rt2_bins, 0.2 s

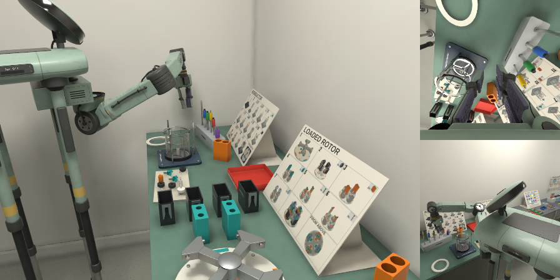R 693 30 219, 2 -23 -97, 99 12 -1, 25. Base. Camera 2 -1361 624, 48 80 -36, 85 -52 -3

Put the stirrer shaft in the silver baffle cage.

0 163 151 137 113 125 157 202 128 128 128
